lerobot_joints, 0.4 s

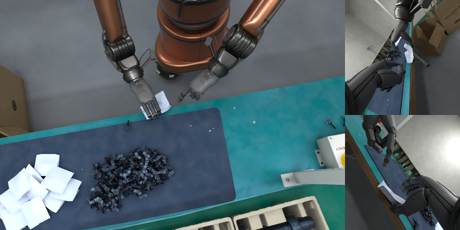R joints 13 58 -15 91 -51 -36 16, 628 -261 28, 36 9 -93, 88 29 37, 44, tips 13 11 104, 18 67 105, 4 67 105, -10 68 102. L joints 4 79 32 68 -34 13 -37, 606 -126 34, 10 -17 -98, -49 85 -20, 0, tips 28 -65 79, 24 -92 102, 4 -34 54, -8 -31 49. Torso joints 70. Camera 868 -199 707, -29 -1 -96, 17 98 -6
{"right_j1.pos": 13.0, "right_j2.pos": 57.9, "right_j3.pos": -14.7, "right_j4.pos": 90.7, "right_j5.pos": -51.1, "right_j6.pos": -36.4, "right_j7.pos": 16.1, "right_grip.pos": 54, "right_thumb_x.pos": 12.7, "right_thumb_y.pos": 11.0, "right_thumb_z.pos": 104.5, "right_index_x.pos": 17.9, "right_index_y.pos": 67.4, "right_index_z.pos": 105.5, "right_middle_x.pos": 3.7, "right_middle_y.pos": 67.1, "right_middle_z.pos": 105.3, "right_ring_x.pos": -10.2, "right_ring_y.pos": 68.1, "right_ring_z.pos": 102.0, "left_j1.pos": 4.0, "left_j2.pos": 79.4, "left_j3.pos": 31.9, "left_j4.pos": 67.9, "left_j5.pos": -33.5, "left_j6.pos": 13.2, "left_j7.pos": -36.9, "left_grip.pos": 0, "left_thumb_x.pos": 27.7, "left_thumb_y.pos": -65.2, "left_thumb_z.pos": 79.5, "left_index_x.pos": 24.5, "left_index_y.pos": -92.4, "left_index_z.pos": 102.2, "left_middle_x.pos": 4.2, "left_middle_y.pos": -34.0, "left_middle_z.pos": 54.2, "left_ring_x.pos": -8.3, "left_ring_y.pos": -31.5, "left_ring_z.pos": 49.5, "t1.pos": 69.8}

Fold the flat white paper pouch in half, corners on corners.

{"right_j1.pos": 13.1, "right_j2.pos": 57.9, "right_j3.pos": -14.9, "right_j4.pos": 91.3, "right_j5.pos": -50.8, "right_j6.pos": -36.9, "right_j7.pos": 15.6, "right_grip.pos": 41, "right_thumb_x.pos": 12.7, "right_thumb_y.pos": 17.0, "right_thumb_z.pos": 104.5, "right_index_x.pos": 17.9, "right_index_y.pos": 62.4, "right_index_z.pos": 105.5, "right_middle_x.pos": 3.7, "right_middle_y.pos": 62.1, "right_middle_z.pos": 105.3, "right_ring_x.pos": -10.2, "right_ring_y.pos": 63.1, "right_ring_z.pos": 102.0, "left_j1.pos": 4.0, "left_j2.pos": 79.4, "left_j3.pos": 31.9, "left_j4.pos": 67.9, "left_j5.pos": -33.5, "left_j6.pos": 13.2, "left_j7.pos": -36.9, "left_grip.pos": 0, "left_thumb_x.pos": 27.3, "left_thumb_y.pos": -65.6, "left_thumb_z.pos": 79.2, "left_index_x.pos": 24.1, "left_index_y.pos": -91.7, "left_index_z.pos": 102.1, "left_middle_x.pos": 4.2, "left_middle_y.pos": -34.0, "left_middle_z.pos": 54.1, "left_ring_x.pos": -8.2, "left_ring_y.pos": -31.5, "left_ring_z.pos": 49.5, "t1.pos": 69.8}
